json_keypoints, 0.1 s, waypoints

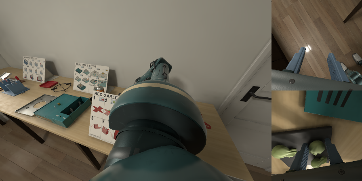R 269 -693 26, 40 13 -91, -35 94 -2, 38. L 461 250 119, 36 -17 -92, -71 -69 -15, 50. Base. Head -74 35. Camera 53 -85 587, 22 -78 -58, -96 -27 0
{"right": {"points": [221.1, -709.1, 135.3, 279.1, -719.9, 26.9, 258.8, -666.0, 26.0]}, "left": {"points": [417.2, 269.9, 228.8, 435.7, 225.7, 113.3, 485.6, 274.0, 124.1]}, "base": [0.0, 0.0, 0.000], "head": [-1.299, 0.619]}

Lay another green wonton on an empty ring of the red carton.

{"right": {"points": [221.5, -709.6, 135.0, 277.9, -717.3, 26.3, 260.0, -668.7, 25.9]}, "base": [0.4, -0.3, -0.001], "head": [-1.291, 0.618]}
